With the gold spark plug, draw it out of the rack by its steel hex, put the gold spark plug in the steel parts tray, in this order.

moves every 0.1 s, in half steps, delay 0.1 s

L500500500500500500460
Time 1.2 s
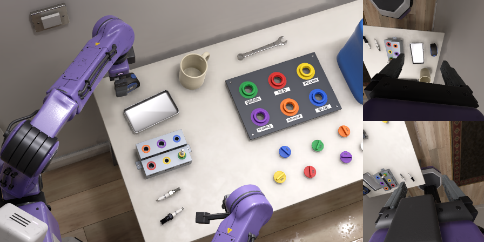C569 R551851317500600500525500403094e507806246 L480856415500600500475500597094e443782342

L505502497500502498460
L509504493498506498460
L520508487497516494474e502500498
L533514478493524489500e504502501
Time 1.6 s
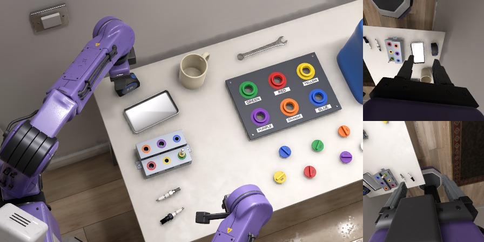C569 R551851317500600500525500403094e507807246 L481857414502600499479501598032e443782342

L546520472492532485500e503502505
L553524469490538483500e500500514
L557526467491540481500e506500515
L557528467491542481500e519504511
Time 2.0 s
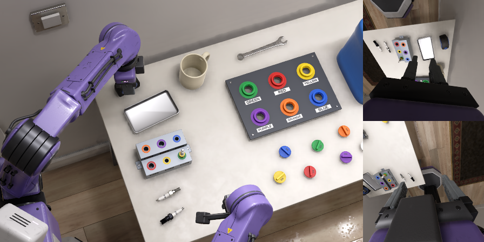C569 R551850317500600500525500403094e507807246 L490861409511599492501507600032e444782343

L555532467491540481500e529510508
L553532469491540481500e531510512
L552534471491540481500e530512516
L550536471491542481500e524510528
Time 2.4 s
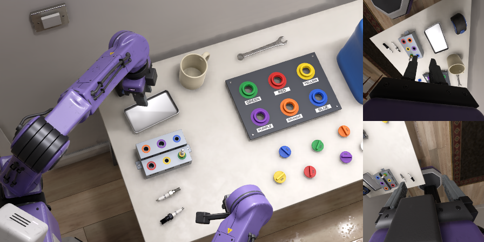C569 R551851317500600500525500403094e507806246 L500867403519597483528512595032e449784345

L548538470491542481500e517510537
L548538470491540481500
L546540472491540481500
L544542472489540480500
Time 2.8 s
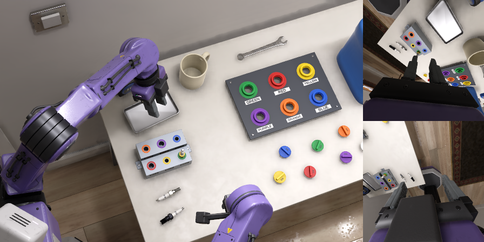C569 R551851317500600500525500403094e507807246 L509874398524593471552512584032e452785352

L540544471489540480500
L538546471491540481500
L536546471491540481500e521524549
L534548470491540481500
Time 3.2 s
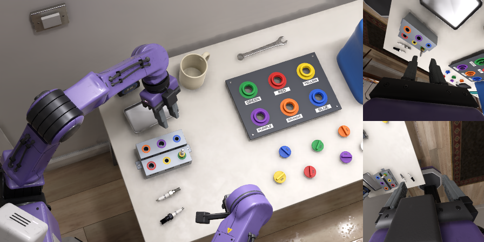C569 R551851317500600500525500403094e507807246 L516882392526588459574510567032e454789363

L530550470491540481500
L526552469491540481500
L522550471490538483500
L518548472492536483500
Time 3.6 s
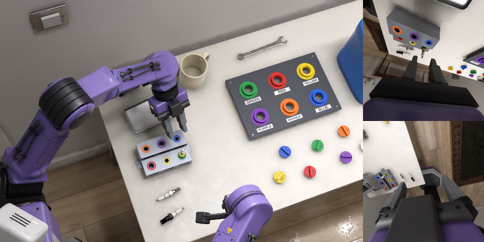C569 R551851317500600500525500403094e507807246 L521891387523582447589504546032e459795372

L513544476494528487500
L511540479
L506528485
hold
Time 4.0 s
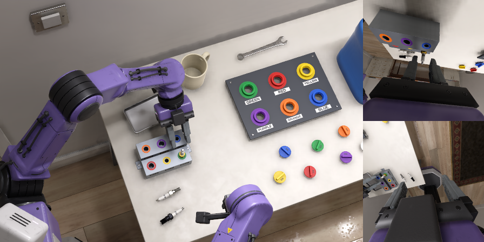C569 R551851317500600500525500403094e507807246 L523899383521579442594500534032e462800377

L501504496
hold
L500500500
hold
L501504496
L504514488
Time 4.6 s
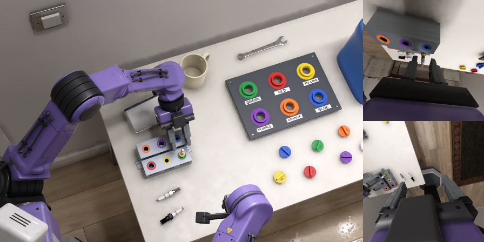C569 R551851317500600500525500403094e507807246 L523899383521579442594500535032e462800377

L507526477
L510536471
L510536471
L507528477
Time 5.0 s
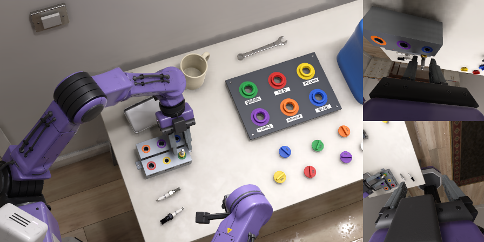C569 R551851317500600500525500403094e507807246 L525904379521579442594500535032e465802377

L504518486500500498500
hold
L500502498
hold
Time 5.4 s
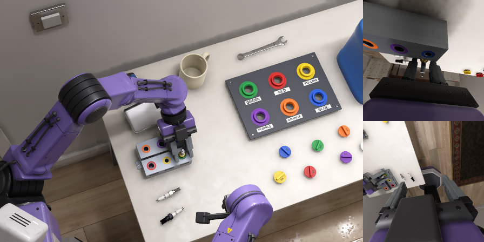C569 R551851317500600500525500403094e507807246 L525907376522579442594499535032e466803377

hold
L500500500500500500468
hold
hold
hold
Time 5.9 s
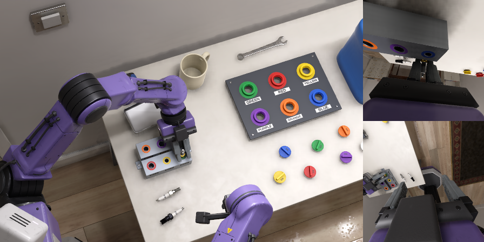C569 R551851317500600500525500403094e507807246 L525907376522579442594499535017e466803377

L500496500
L500488500
L500476500
L500462500
L500450500
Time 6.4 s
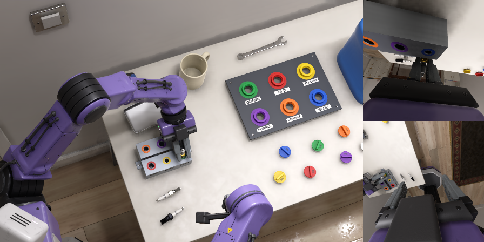C569 R551851317500600500525500403094e507807246 L525904376522579442594499535017e464801376

L500446500
L500446500
L500454498
L500464498e490486486
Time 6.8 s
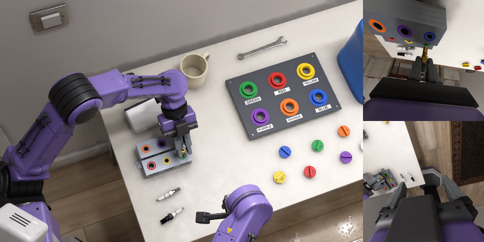C569 R551851317500600500525500403094e507807246 L526894376522579442594499535017e460796374

L500480500
L500490500
hold
hold
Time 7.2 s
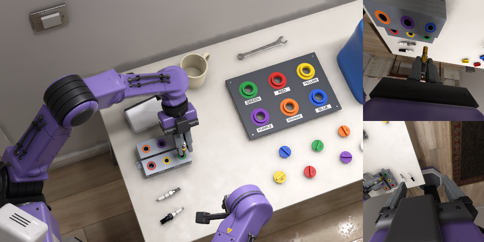C569 R551851317500600500525500403094e507807246 L526892376522579442594499535017e459795372

hold
L497500504502504500500
L495500507506508503500
L490498515514516504500
L485498520519524507500
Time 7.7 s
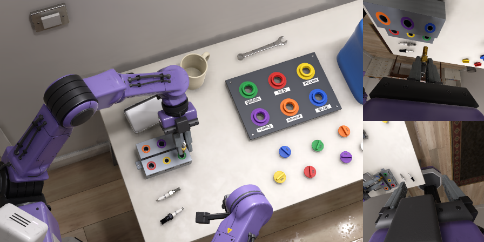C569 R551851317500600500525500403094e507807246 L525892377519580443595500532017e460795372

L480498526525530506500
L478502529529532506500
L477504533530534504500
L477504535530534504500
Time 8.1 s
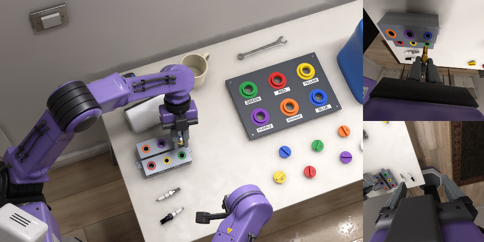C569 R551851317500600500525500403094e507807246 L521892382507589454599499514017e462795367

L475506535530536502500e511494461
L475506535532536500500
L475508535531536498500
L477508537531534496500
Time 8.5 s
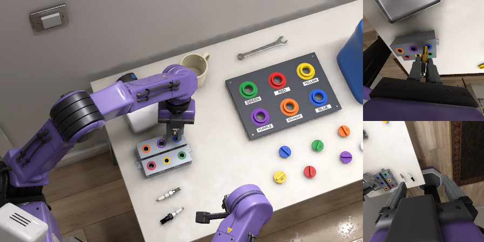C569 R551851317500600500525500403094e507807246 L517893388498596471600499492017e464793360

L475512537531534494500
L475514537531534492500
L475514535529534492500
L477514535530534490500
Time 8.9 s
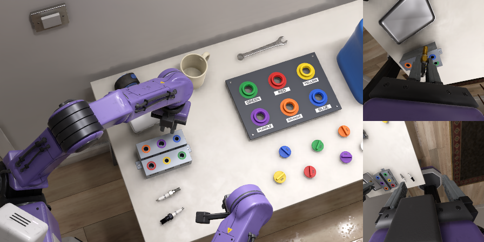C569 R551851317500600500525500403094e507807246 L512896396498600492595499468017e462791356

L477516535528534490500e489490478
L477518535528534488500e486488484
L479520533526534485500e483488494
L480520532526534483500e472486512
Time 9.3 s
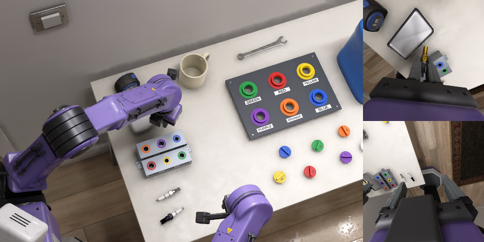C569 R551851317500600500525500403094e507807246 L508899402506599509586500448017e460789353

L482522532525534481500e461486531
L482522530525534481500e455488548
L484524528523534479500e452492558
L487524524523534479500e453496560
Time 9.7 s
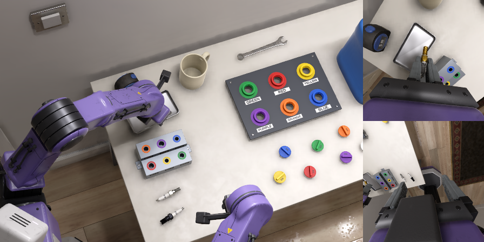C569 R551851317500600500525500403094e507807246 L505903408521596521573500431017e452787360

L487526522521534477500
L489526521519534476500
L489526519517532476500
L492526517515530478500
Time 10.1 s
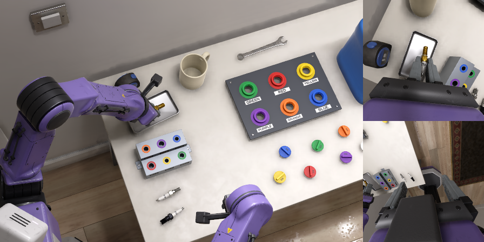C569 R551851317500600500525500403094e507807246 L503907411537589526558500419017e446788371

L494522511510522483500
L495520507506514489500
hold
hold
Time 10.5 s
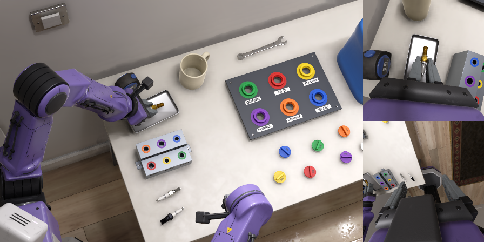C569 R551851317500600500525500403094e507807246 L502912414549583526547500412017e445791377

L500500500
hold
hold
L500506500
L500512500e520506499
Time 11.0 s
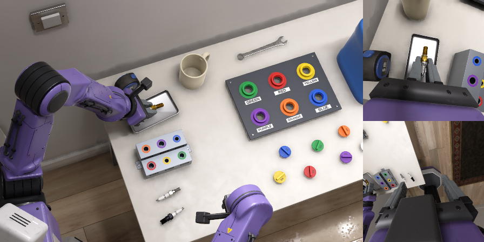C569 R551851317500600500525500403094e507807246 L502912414549583526547500412017e445791377

L500520500e529510498
L500522500e533512496
L500518498e529510496
L500514498500502500500e523508495
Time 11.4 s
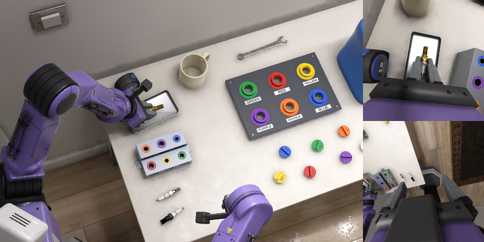C569 R551851317500600500525500403094e507807246 L502916414549583526547500412017e451793377

Le515504496
hold
hold
hold
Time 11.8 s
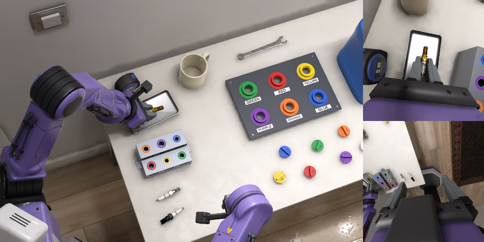C569 R551851317500600500525500403094e507806246 L502917413549583525546500411017e453794376

L500500500500500500515
L500500500500500500511
hold
hold
hold
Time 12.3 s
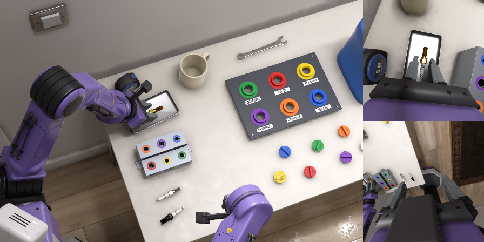C569 R551851317500600500525500403094e507807246 L502917413549583525546500411028e453794376

L498492500
L496480497
L495458495e467472473
L491440491e453464463
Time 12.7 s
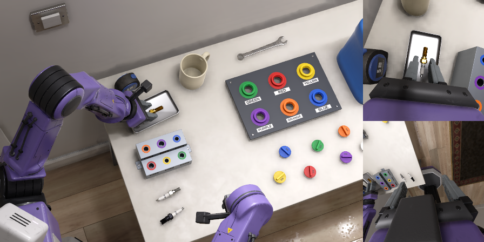C569 R551851317500600500525500403094e507807246 L502915413549583525546500411028e450791375

L489436488e447464462
L487446488
L487454488e449476475
L489456490500500500500e474478454
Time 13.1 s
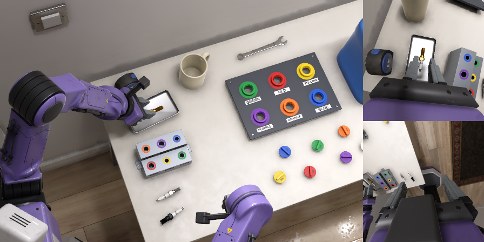C569 R551850317500600500525500403094e507807246 L500904411549583526546500411028e440786369

L486452488e503476418
L480444481e524478382
L477446477e530486373
L481458479e525496394
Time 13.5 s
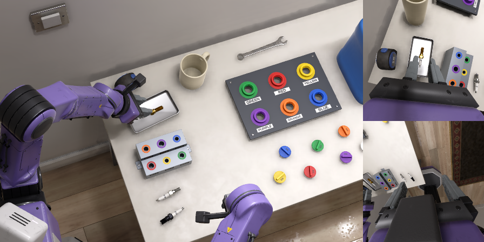C569 R551851317500600500525500403094e507806246 L497895409549583526546500411028e442782351

L488476486e517502434
hold
L498498500
hold
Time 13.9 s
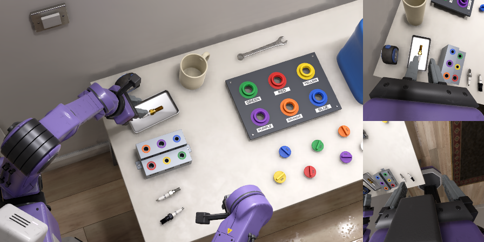C569 R551851317500600500525500403094e507807246 L495891407549583526546500411028e444782343

hold
hold
hold
hold
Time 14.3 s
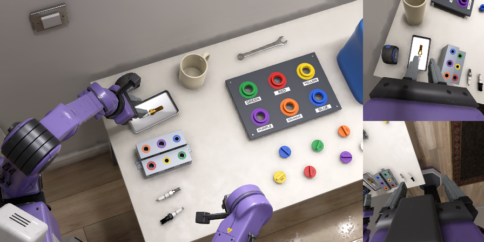C569 R551851317500600500525500403094e507807246 L495891407549583526546500411028e444782343

hold
hold
hold
hold
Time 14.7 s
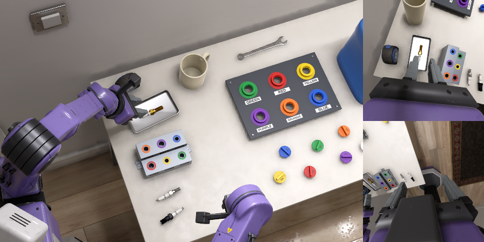C569 R551851317500600500525500403094e507807246 L495891407549583526546500411028e444782343

done
